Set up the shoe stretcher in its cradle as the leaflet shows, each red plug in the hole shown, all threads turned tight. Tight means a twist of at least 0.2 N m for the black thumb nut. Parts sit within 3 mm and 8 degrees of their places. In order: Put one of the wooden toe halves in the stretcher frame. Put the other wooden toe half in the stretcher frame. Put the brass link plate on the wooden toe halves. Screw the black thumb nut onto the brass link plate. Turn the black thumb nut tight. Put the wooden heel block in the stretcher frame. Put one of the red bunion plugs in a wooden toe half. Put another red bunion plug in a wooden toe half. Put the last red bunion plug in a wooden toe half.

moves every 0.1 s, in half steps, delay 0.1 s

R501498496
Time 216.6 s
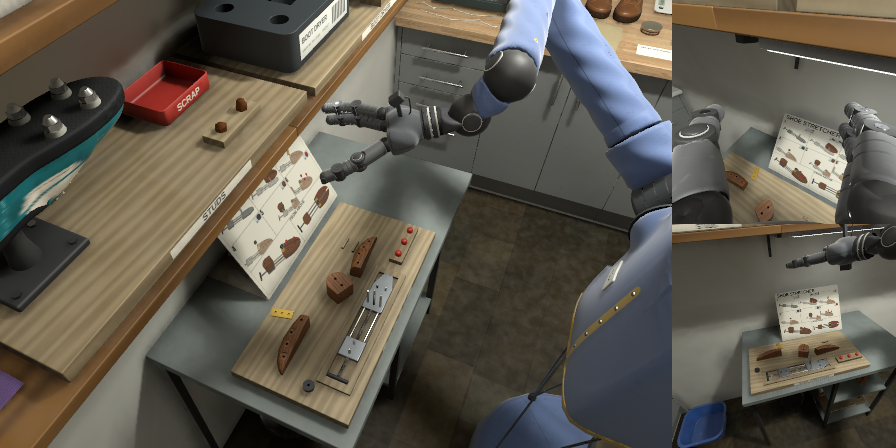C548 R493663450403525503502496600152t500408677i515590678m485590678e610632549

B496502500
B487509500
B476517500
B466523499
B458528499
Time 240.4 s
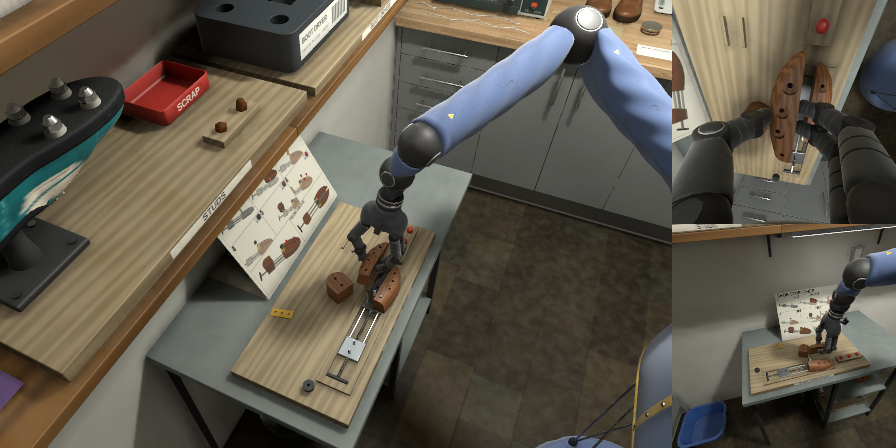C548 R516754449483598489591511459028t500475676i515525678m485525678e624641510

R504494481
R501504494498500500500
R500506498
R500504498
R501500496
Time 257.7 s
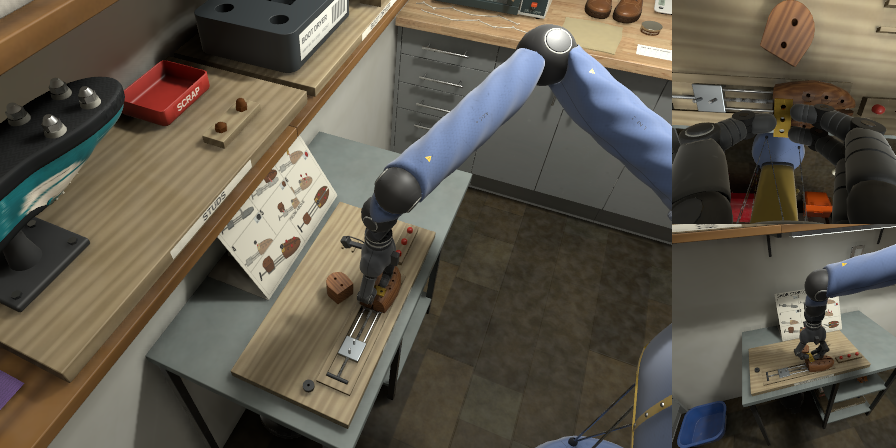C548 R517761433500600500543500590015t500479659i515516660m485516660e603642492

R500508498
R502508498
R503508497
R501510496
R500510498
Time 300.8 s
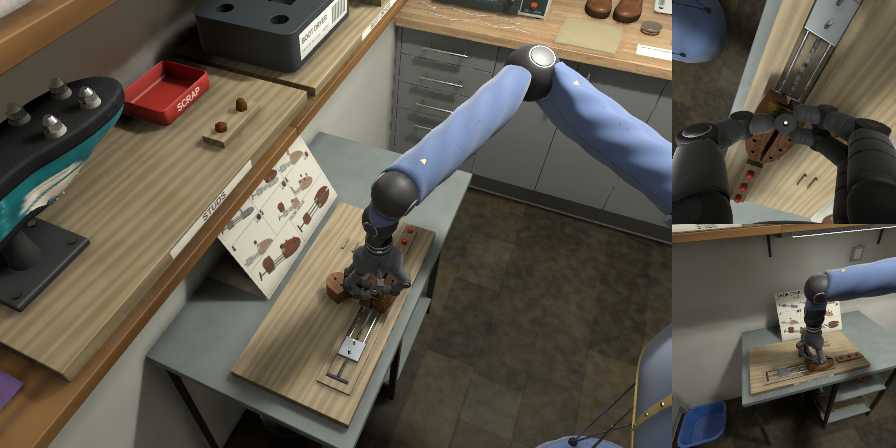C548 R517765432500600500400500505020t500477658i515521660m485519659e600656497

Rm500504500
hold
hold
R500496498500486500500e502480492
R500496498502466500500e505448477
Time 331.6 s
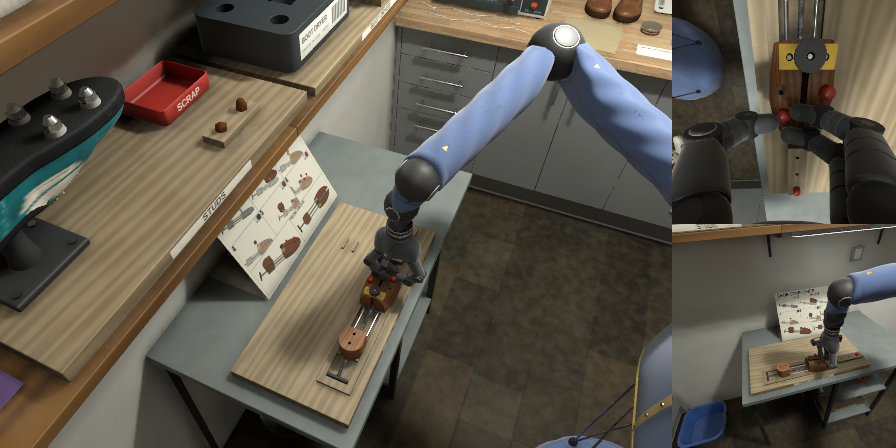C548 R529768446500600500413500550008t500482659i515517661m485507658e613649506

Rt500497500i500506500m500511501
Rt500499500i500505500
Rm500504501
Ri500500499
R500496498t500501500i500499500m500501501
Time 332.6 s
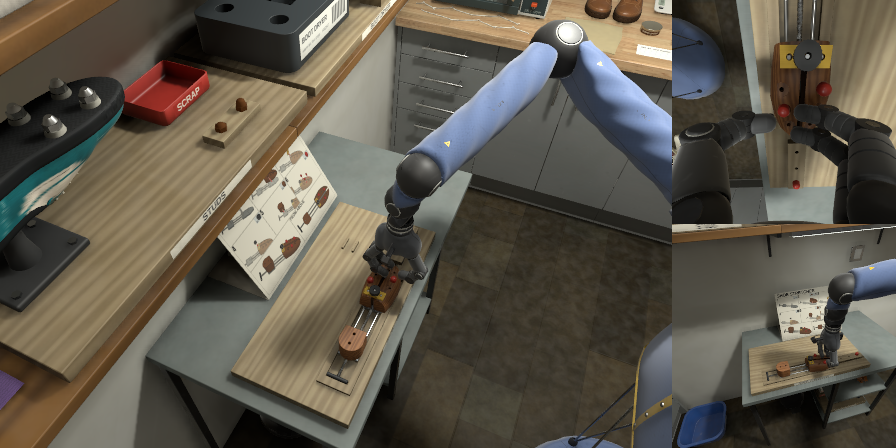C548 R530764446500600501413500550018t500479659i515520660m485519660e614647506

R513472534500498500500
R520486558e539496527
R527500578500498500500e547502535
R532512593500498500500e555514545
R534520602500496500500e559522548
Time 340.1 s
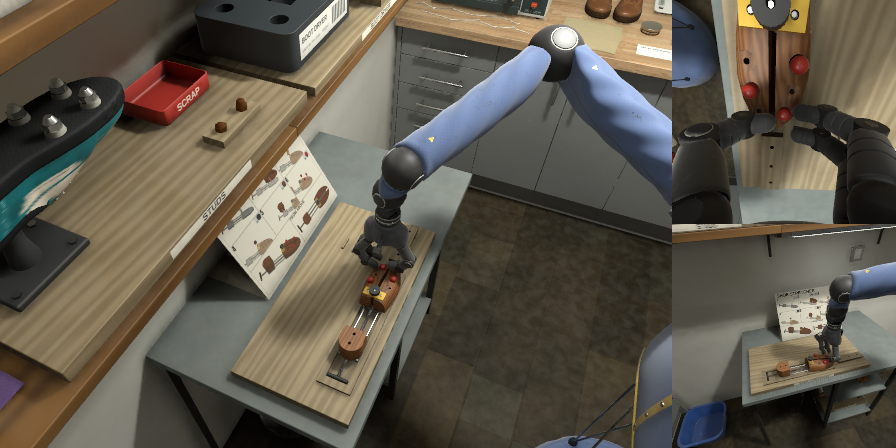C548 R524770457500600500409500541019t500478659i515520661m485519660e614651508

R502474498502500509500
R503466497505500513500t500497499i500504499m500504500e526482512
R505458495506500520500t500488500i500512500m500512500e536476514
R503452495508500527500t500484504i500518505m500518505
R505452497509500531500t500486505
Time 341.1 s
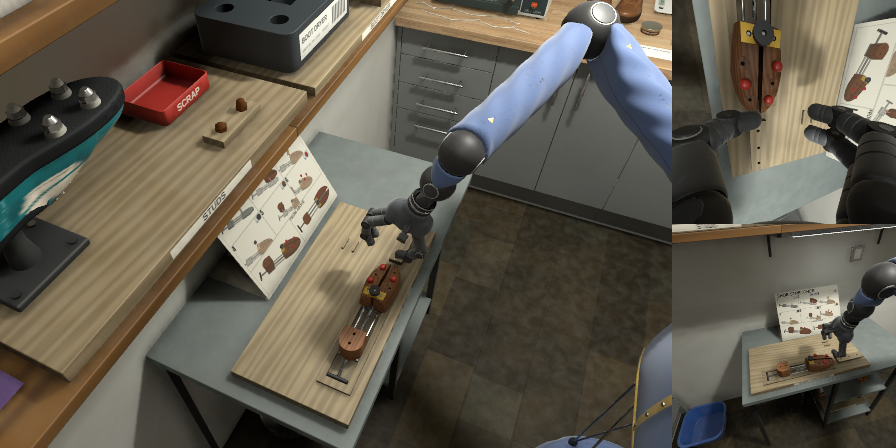C548 R524750457461591511417460539055t500461664i515538665m485538665e634642517

R505460495508500528500e532510522
R503466497507500524500e521548535
R503476497506500518500e508564535
R502488498504500511500e504554526
Re503532515
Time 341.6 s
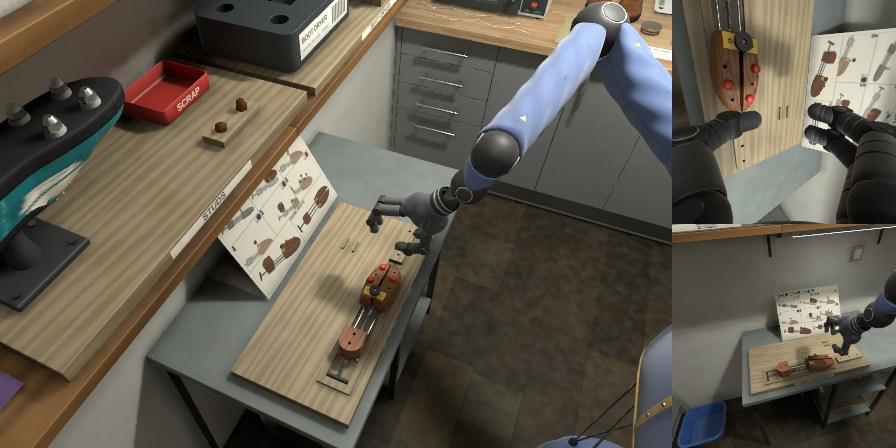C548 R524740457440578517430438535055t500461664i515538665m485538665e640647523

R501496496
hold
hold
hold
hold
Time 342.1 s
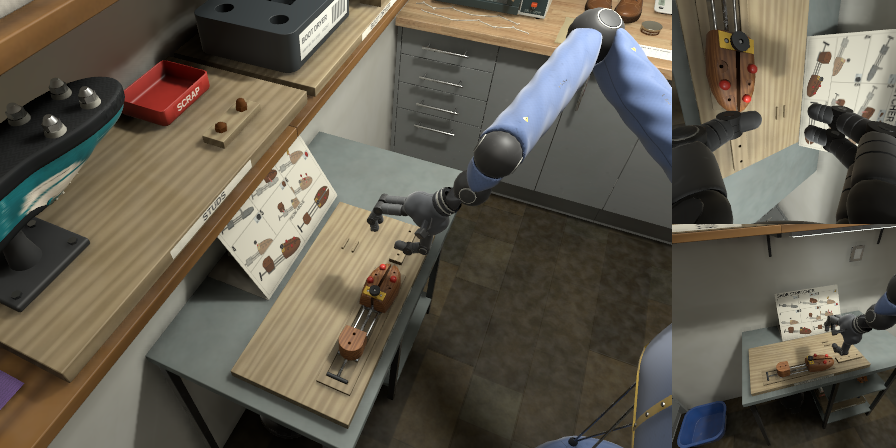C548 R524740457438577518431437535055t500461664i515538665m485538665e640650524

hold
hold
hold
hold
hold
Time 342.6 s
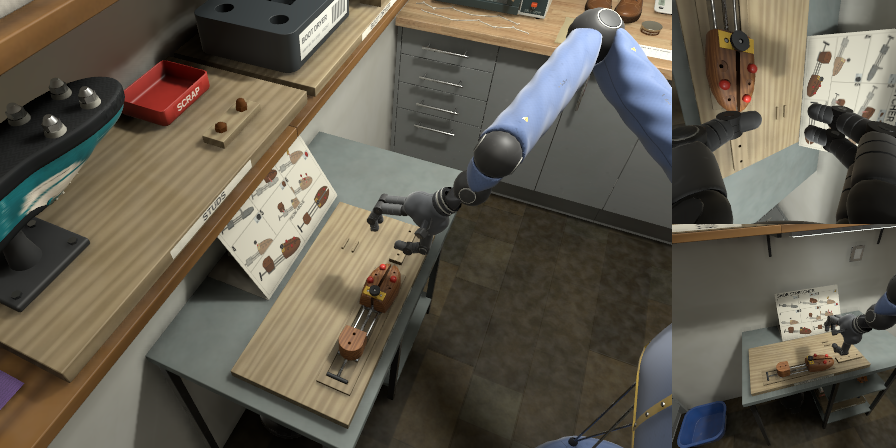C548 R524740457438577518431437535055t500461664i515538665m485538665e640650525

done
